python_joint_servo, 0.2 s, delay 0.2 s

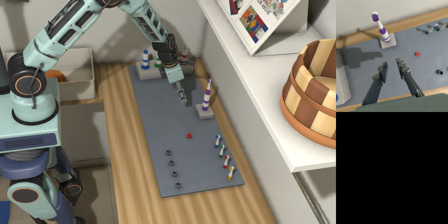R joints -6 40 14 107 -42 20 54, 579 144 131, 33 1 -95, 1 -100 0, 32. Torso joints 435. Base. Camera 204 -951 1132, 20 69 -69, 97 -22 6
arm.servo_j([-0.112, 0.702, 0.239, 1.861, -0.740, 0.351, 0.934])
arm.gripper.move(0.032)
torso.move(0.435)
base.move(0.000, 0.000, 0.000)

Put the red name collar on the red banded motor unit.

arm.servo_j([-0.114, 0.754, 0.005, 1.947, -0.850, 0.067, 0.953])
